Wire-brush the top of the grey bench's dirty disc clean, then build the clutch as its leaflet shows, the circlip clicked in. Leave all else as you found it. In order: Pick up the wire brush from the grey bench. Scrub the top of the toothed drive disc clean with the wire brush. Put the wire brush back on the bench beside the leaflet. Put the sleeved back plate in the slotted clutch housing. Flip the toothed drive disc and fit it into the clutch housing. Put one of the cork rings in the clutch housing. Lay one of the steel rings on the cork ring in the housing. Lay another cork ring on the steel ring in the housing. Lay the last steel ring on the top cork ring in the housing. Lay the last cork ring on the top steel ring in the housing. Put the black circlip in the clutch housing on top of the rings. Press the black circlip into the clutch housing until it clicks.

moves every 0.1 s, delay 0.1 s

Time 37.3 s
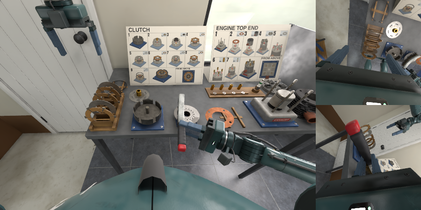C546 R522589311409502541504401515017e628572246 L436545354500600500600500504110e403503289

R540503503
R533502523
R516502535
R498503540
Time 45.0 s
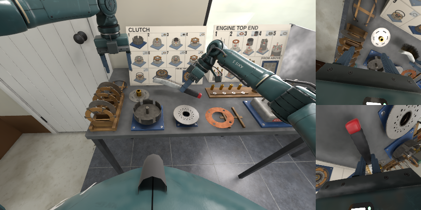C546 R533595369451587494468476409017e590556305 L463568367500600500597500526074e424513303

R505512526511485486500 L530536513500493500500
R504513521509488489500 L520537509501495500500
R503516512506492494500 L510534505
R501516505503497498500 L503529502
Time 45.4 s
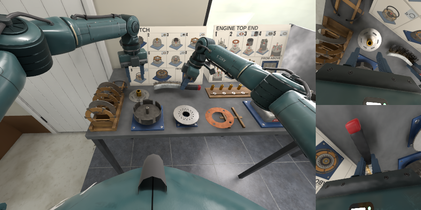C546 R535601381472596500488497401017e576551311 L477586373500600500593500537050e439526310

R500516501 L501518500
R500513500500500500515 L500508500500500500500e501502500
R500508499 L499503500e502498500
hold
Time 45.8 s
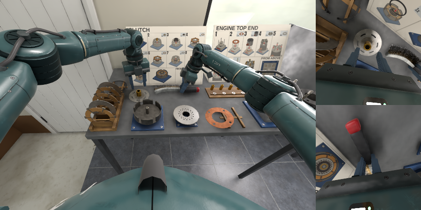C546 R535607382473596501490498401017e575553311 L477593374500600500593500537050e439528310

L500500500
hold
hold
L498508501
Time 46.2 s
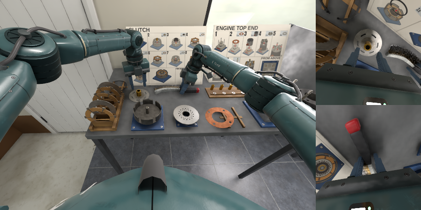C546 R535607382473596501490498401031e575554311 L477593374500600500593500537050e439527310

L496516502
L496521502
L498522502
L500521501
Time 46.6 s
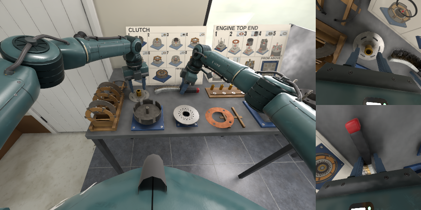C546 R535607382473596501490498401031e575554311 L475600374500600500593500537050e439531310

L500517501500500500460
L500509500500500500460
L500503500500500500460
L500500500500500500465
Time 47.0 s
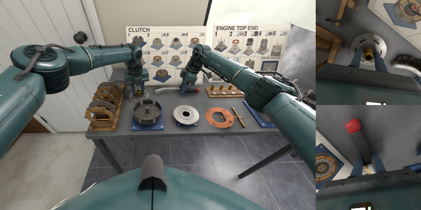C546 R535607382473596501490498401031e575554311 L476606374500600500593500537031e440535311

hold
hold
R501501501 L500499501
R501494501 L500492501
R501484500 L500482500
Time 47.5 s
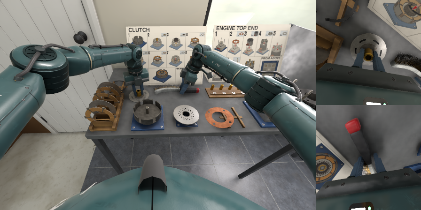C546 R535607382473596501490498401032e575553311 L475605374500600500593500537025e440534311

R502470495499502502500 L500467500
R504464489498506506500 L501457497e497474497
R505474477495512513500 L506458485e489468494
R506487466493518518484 L511468471e481469492
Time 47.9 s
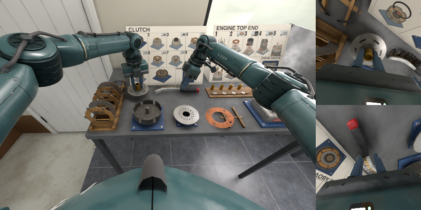C546 R536596380469595501486497401032e581550310 L476593374500600500593500537025e439527310

R507493461492521521500 L515483459e478474491
R508494459491521522500 L517495451e479479490
R508495460491521522500 L518500448e483483491
R508495461491521522500 L518501449e490485493
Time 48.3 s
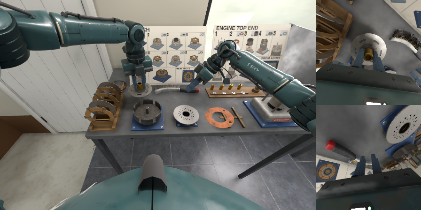C546 R540591361441580506459476412016e609561291 L483584354500600500593500537025e428514305

R508495461491521523500 L516501458
R509495462491521523500 L511500469
R510494463491521522500 L507500482
R510494464491521522500 L503500492
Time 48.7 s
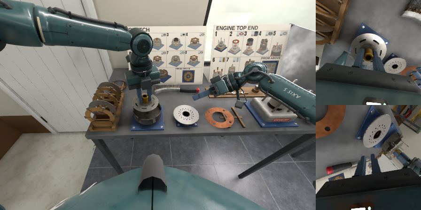C546 R543589346422561517447452430016e623563273 L489585339500600500593500537025e426510303

R509495465492520522500
R508496469493519521500
R506498479494516516500 L500500500
R503501487495512512500
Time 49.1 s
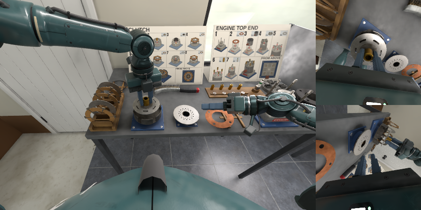C546 R546586329415535539450426456016e635551247 L489585337500600500593500537025e426510303

R502501491496509510500
R502501491497509510500
R502501491497509510500
R501503492496510509500
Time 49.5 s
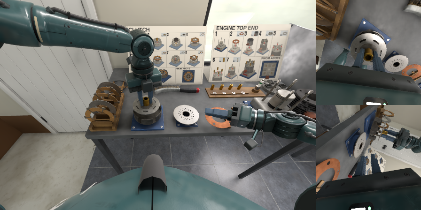C546 R547587326416526548455418466016e636547243 L489585337500600500593500537025e426510303

R500504493496510510500e501496496
R500505493496510510500
R500505494496511510500
R498507494495514513500
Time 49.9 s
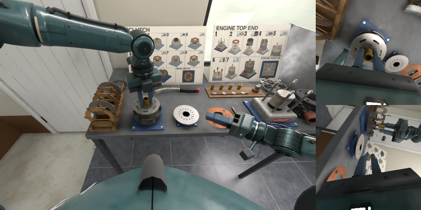C546 R546589322421516560465409478016e636547240 L489585337500600500593500537025e426510303

R496509493494516516500
R495511492494517517500
R494511492494517517500
R494512493494516516500
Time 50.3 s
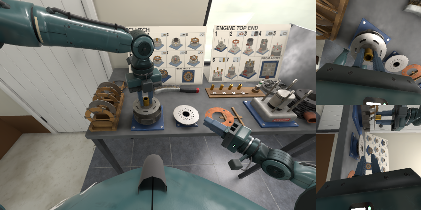C546 R545592319433506574482402491016e629569224 L489585337500600500593500537025e426510303

R494515498495511512500
R494518503497506507500
R496513504
R498507502
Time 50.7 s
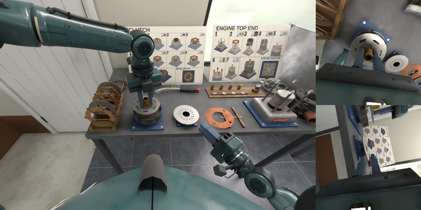C546 R542598318447500585499400500016e612588209 L489585337500600500593500537025e426510303

R499503501500500500500
hold
hold
hold
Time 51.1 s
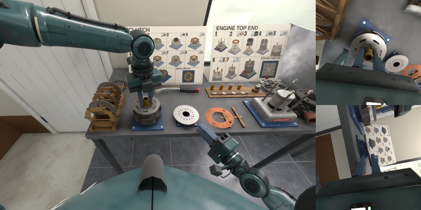C546 R542600319447500585500400500016e611589210 L489585337500600500593500537025e426510303

L501504500
L502509500
L502512500
L501512500
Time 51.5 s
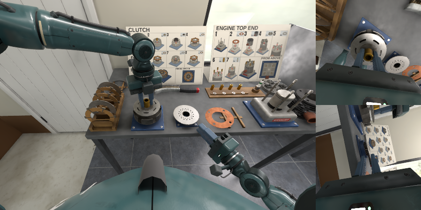C546 R542600319447500585500400500016e611589210 L490588337500600500593500537025e426511304

L500512500
L500512499
L500511499
L500511500
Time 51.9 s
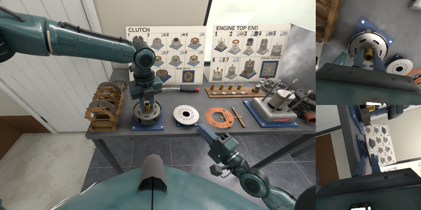C546 R542600319447500585500400500016e611589210 L490594336500600500593500537025e427515305

L500510500e503502501
Re502499502 L500508500
L500504500
L500501500
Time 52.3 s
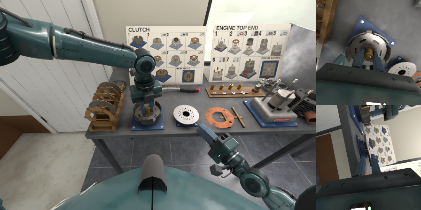C546 R542600319447500585500400500016e611589210 L490598336500600500593500537025e428515306

hold
hold
R497499504
R493499508
R491499512
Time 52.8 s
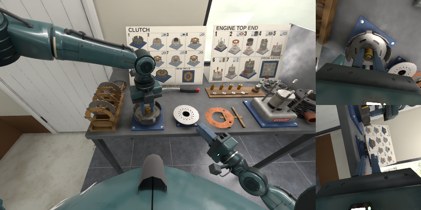C546 R541600320447500585500400500016e610590210 L490598336500600500593500537025e428515306

R490499513501500500500
R490498512
R492499509500499499484 L500500500500500500511
R496499505
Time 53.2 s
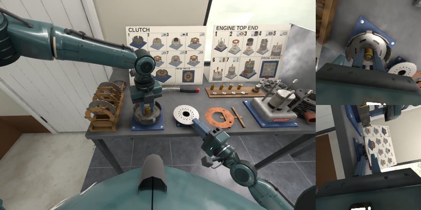C546 R537599325448499585499400499014e602598212 L490598336500600500593500537026e428515306

R499500502500500500500
hold
R500498500 L500499500
R500492500 L500493500
